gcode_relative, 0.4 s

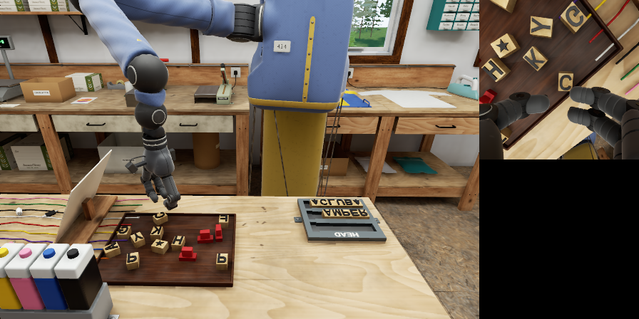R 740 -296 73, -1 0 -100, -56 -83 1, 24, tips 0 -24 159, 15 23 160, -15 22 160. Base. Camera 1360 92 554, -87 -23 -44, -25 97 0

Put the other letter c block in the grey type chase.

G91 G1 X4.3 Y-14.2 Z-17.0 A0.2 B0.0 C0.8 S23.6
